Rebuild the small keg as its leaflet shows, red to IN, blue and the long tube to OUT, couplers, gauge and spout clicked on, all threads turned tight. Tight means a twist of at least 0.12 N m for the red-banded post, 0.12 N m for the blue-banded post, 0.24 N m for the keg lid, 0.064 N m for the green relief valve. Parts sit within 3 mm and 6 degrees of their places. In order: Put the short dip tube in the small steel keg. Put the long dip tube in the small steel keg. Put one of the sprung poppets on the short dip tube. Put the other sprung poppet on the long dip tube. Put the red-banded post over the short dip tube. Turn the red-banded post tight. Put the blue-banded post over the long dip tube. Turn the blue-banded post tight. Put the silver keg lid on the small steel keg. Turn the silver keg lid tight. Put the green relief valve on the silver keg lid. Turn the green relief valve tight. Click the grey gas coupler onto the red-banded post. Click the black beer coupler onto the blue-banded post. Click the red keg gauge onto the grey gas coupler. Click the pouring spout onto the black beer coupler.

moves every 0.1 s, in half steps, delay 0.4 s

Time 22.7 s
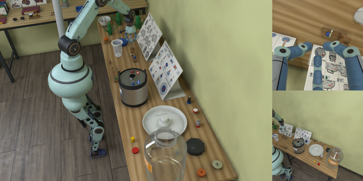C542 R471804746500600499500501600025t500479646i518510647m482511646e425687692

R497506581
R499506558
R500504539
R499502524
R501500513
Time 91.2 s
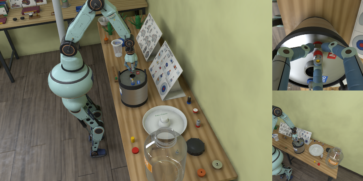C542 R474808645500600500587500450016t500485646i515508646m486508646e430670643

R502498499500614500500m517489490
R500498500500618500500
R500498500500616500500
R500498500500614500500
R499498498500616500500
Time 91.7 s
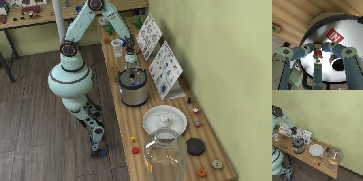C542 R474808645500600500496500400016t500484646i515508646m486508646e430670643

R499498498500608500500
R500498500500570500500
hold
hold
R500498500500500500500
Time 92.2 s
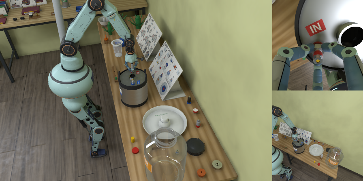C542 R474808645500600500406500466016t500484646i514508646m486508646e430670643

Rt500511495i487492493m513492493
Rt500504498i495497498m505497498
Rt500499500i501501500m499500500
Rt500497500i503502500m497501500
Rt500495500i504502500m496502500
Rt500493500i505503500m495503500
Ri503502500
Rt500497500
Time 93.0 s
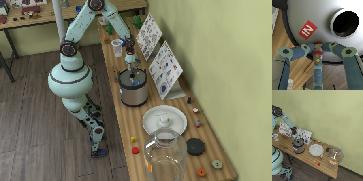C542 R474808645500600500403500476020t500482647i516509646m484509647e429670643

R500500500500492500500
R500500500500456500500
R500500500500418500500
R499500498500400500500
R499500498500396500500
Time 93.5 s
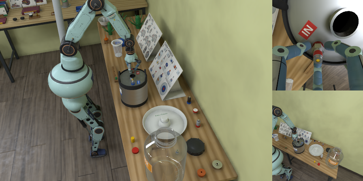C542 R474808645500600500403500476031t500476647i520512646m480512647e429670643

R500500500500396500500
R500500500499396498500
R500500500499396498500
R500500500500396500500
R500500500498398501500
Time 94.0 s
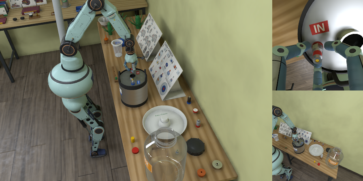C542 R474808645500600500450500413031t500476646i520512646m479512647e429670643

R500500500498396501500
R501500502500394500500
R500500500500396500500
R500500500500398500500
R500500500500398500500
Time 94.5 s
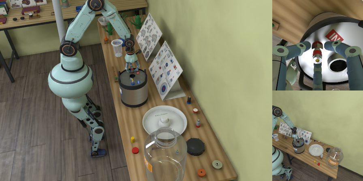C542 R474808645500600500553500415031t500476646i520512646m479512647e429670643

R500500500500396500500
R500500500500404500500
R500500500500440500500
R500500500500480500500
hold
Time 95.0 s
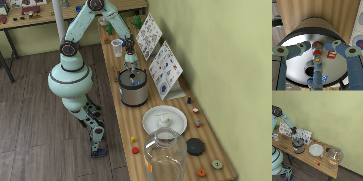C542 R474808645500600500599500487031t500476646i520512646m479512647e429670643

Rt500505500i496498500m504497500
hold
Rt500505500i496498500m504497500
Rt500505500i496497500m505497500
Rt500505500i496497500m505498500
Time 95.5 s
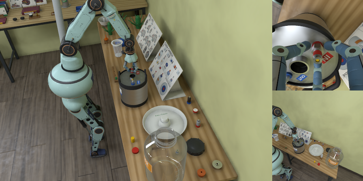C542 R474808645500600500597500524030t500477646i520512646m480512647e429670643

Rt500501500i496497500m505497500
Rt500505498i494497497m507496497
Rt500515492i482490489m519489488
Rt500524486i472484479m529484478
Rt500526484i470483476m531482475
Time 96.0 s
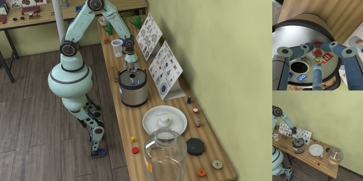C542 R474807645500600500597500524019t500482647i515509647m485508648e429670643

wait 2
R500498500500546500500
R500498500500592500500
R500498500500610500500
R500498500500610500500
R500498500500612500500
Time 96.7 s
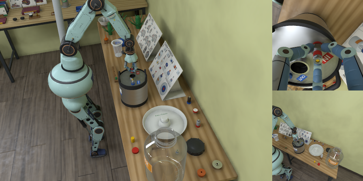C542 R474808645500600500598500520015t500484646i514508646m487508646e430670643

R500498500502612499500
R500498500502610499500
R500498500500610500500
R500498500500612500500
R500498500500608500500
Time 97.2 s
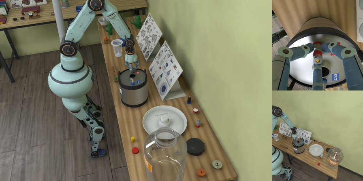C542 R474808645500600500559500419015t500484646i514508646m487508646e430670643

R500498500500598500500
R500498500502588499500
R500498500502576499500
R500498500500564500500m528480476
R502498499500552500500
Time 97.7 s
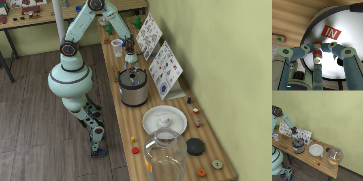C542 R474808645500600500464500407015t500484646i514508646m487508646e430670643

R502498499500544500500i467487477m526478477
R501498497500536500500
R501498497500526500500
R501498497500514500500i466489476m524477477
R501498497500506500500
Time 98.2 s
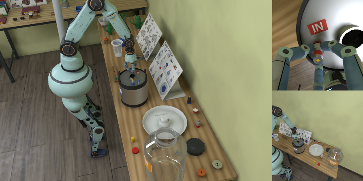C542 R474808645500600500422500438015t500484646i516505646m489510646e430670643

Ri465491476m523475477
hold
Rt501519490i473489484m520482484
Rt500507497i489497496m506493496
Rt500499500i501500500m499500500
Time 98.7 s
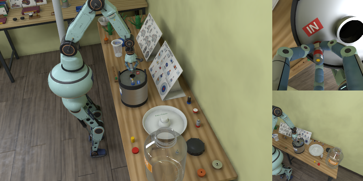C542 R474808645500600500413500451016t500484646i517504646m490511646e430670643

Rt500497500i502502500m497501500
Rt500495500i504503500m496502500
Rt500493500i505506500m491502500
Rt500493500i503506500m490501500
R500500500t500497500m493500500
R500498500
R500492500i500501500
R500482500
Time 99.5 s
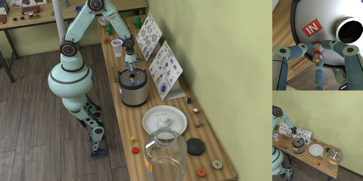C542 R474808645500600500412500452029t500477646i522508646m483513646e429670643

R500462500
R500448500i500501500
R498454501
R498472501m500499500
R500488500
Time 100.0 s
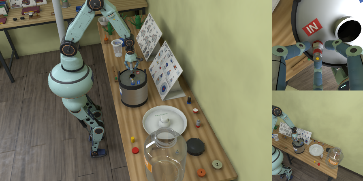C542 R474803645500600500413500452034t500475646i522512646m478513646e426667643

hold
hold
hold
hold
hold
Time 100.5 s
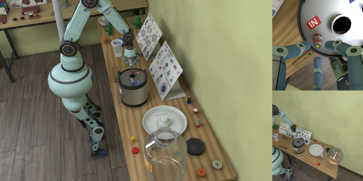C542 R474796645500600500413500452034t500475646i522513646m478512646e421664643

R502502499
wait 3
R500486500500494500500t500499500m499501500
R500474500500488500500
R500478500
R498490501500496500500
R500496500
